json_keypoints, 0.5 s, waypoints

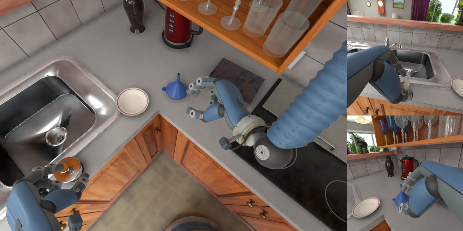R 617 -412 158, 64 22 -74, 60 -74 30, 44, tips 26 40 198, 41 110 200, 11 110 199, -18 65 106. L 688 50 142, 37 -47 -80, -87 -49 -11, 34, tips 27 -33 198, 27 -116 200, 11 -70 120, -18 -65 107. Camera 431 -120 726, 30 -31 -90, -67 -74 4
{"right": {"points": [540.1, -437.6, 246.3, 597.5, -387.8, 148.0, 635.7, -435.4, 167.0], "thumb": [26.4, 40.2, 197.9], "index": [41.3, 109.9, 199.9], "middle": [10.6, 110.2, 199.3], "ring": [-18.3, 64.6, 106.3]}, "left": {"points": [643.9, 105.8, 239.0, 664.7, 36.7, 139.4, 711.1, 62.7, 145.4], "thumb": [26.5, -33.3, 198.3], "index": [27.1, -116.0, 199.9], "middle": [10.6, -69.6, 119.6], "ring": [-18.3, -64.6, 106.7]}}

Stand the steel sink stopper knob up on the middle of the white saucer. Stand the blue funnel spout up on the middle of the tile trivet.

{"right": {"points": [545.3, -457.4, 182.8, 651.1, -421.6, 127.9, 657.7, -486.5, 137.9], "thumb": [26.0, 38.9, 198.2], "index": [41.4, 111.1, 200.1], "middle": [10.6, 111.1, 199.6], "ring": [-18.3, 64.6, 106.9]}, "left": {"points": [620.9, 176.0, 188.0, 671.5, 90.3, 115.8, 709.9, 127.5, 118.5], "thumb": [26.6, -33.3, 198.5], "index": [26.8, -116.4, 199.9], "middle": [10.5, -69.6, 119.8], "ring": [-18.3, -64.6, 106.8]}}
